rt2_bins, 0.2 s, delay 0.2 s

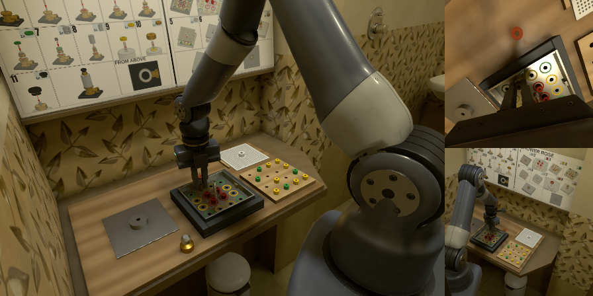R 484 -101 58, -1 0 -100, -66 -75 0, 12. Base. Camera 109 390 492, 46 -75 -47, -87 -50 -5

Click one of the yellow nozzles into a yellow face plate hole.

0 128 128 129 128 128 128 255 128 128 128
